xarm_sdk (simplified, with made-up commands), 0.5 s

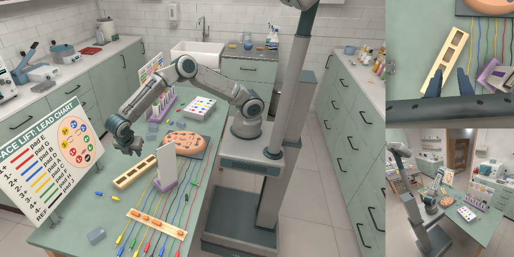R 515 355 157, 5 -38 -92, -99 -13 0, 27. Base. Camera 61 1022 831, 22 -78 -58, -96 -27 -1
arm.set_servo_cartesian([515.5, 355.4, 157.1, 180.0, -22.5, -82.4])
arm.set_gripper_position(209)
base.move(0.0, 0.0, 0.0)

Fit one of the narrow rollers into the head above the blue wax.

arm.set_servo_cartesian([455.6, 483.0, 102.3, 180.2, -28.4, -39.9])
base.move(-0.1, 0.0, 0.0)
